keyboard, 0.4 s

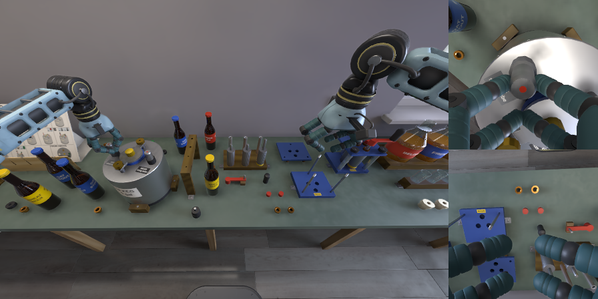R 260 298 301, 0 100 0, -100 0 2, 16, tips 18 -16 109, 19 17 109, -19 16 109, -19 -16 109. L -411 409 413, 0 100 0, 67 0 74, 16, tips 19 16 130, 19 -17 131, -19 -6 127, -19 5 127. Base. Head 0 45. Camera 1370, 0 71 70, 100 0 0

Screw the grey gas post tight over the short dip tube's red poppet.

L> z12 thumb 1 29 10 index 0 -40 18 middle 0 -29 13 ring 0 30 13
